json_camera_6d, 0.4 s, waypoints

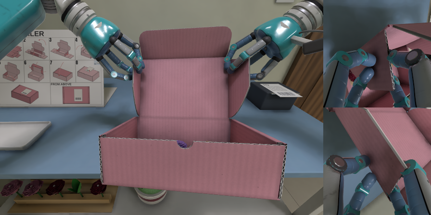R 168 -87 326, -68 55 47, -48 -83 28, 21, tips 0 -21 123, 9 0 119, 0 13 120, -11 0 119. L -62 -90 332, 68 58 46, 52 -81 26, 20, tips 0 18 123, 12 0 119, 0 -16 120, -12 0 121. Base. Head 0 32. Camera 288, 0 -85 -53
{"right": {"position": [0.168, -0.087, 0.326], "rotation": [-0.550, 0.034, -0.834, -0.478, -0.832, 0.282], "gripper": 0.021, "thumb": [0.000, -0.021, 0.123], "index": [0.009, 0.000, 0.119], "middle": [0.000, 0.013, 0.120], "ring": [-0.011, 0.000, 0.119]}, "left": {"position": [-0.062, -0.090, 0.332], "rotation": [-0.526, -0.057, 0.848, 0.516, -0.815, 0.265], "gripper": 0.020, "thumb": [0.000, 0.018, 0.123], "index": [0.012, 0.000, 0.119], "middle": [0.000, -0.016, 0.120], "ring": [-0.012, 0.000, 0.121]}, "base": [0.000, 0.000, 0.000], "head": [-0.001, 0.557]}

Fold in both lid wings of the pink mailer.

{"right": {"position": [0.158, -0.097, 0.334], "rotation": [-0.517, 0.109, -0.849, -0.473, -0.863, 0.177], "gripper": 0.006, "thumb": [0.000, -0.001, 0.114], "index": [-0.005, 0.000, 0.109], "middle": [0.000, -0.005, 0.109], "ring": [0.005, 0.000, 0.109]}, "left": {"position": [-0.054, -0.099, 0.331], "rotation": [-0.522, -0.118, 0.845, 0.481, -0.858, 0.177], "gripper": 0.005, "thumb": [0.000, 0.004, 0.116], "index": [-0.001, 0.000, 0.113], "middle": [0.000, 0.001, 0.113], "ring": [0.001, 0.000, 0.113]}, "base": [0.000, 0.000, 0.001], "head": [0.000, 0.557]}
